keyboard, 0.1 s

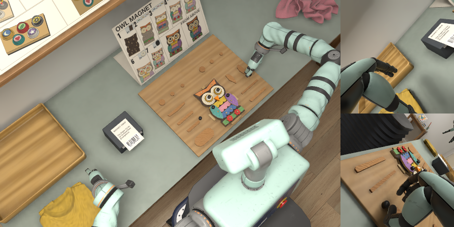R 380 1395 765, -1 100 0, -64 -1 -77, 13, tips 14 21 90, 15 58 92, 6 37 63. L -210 1240 248, 1 100 0, 67 -1 -74, 81, tips 13 10 103, 18 -89 104, 3 -90 105. Base. Camera 1431, 2 93 38, 100 -2 0

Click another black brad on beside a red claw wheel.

R> f1
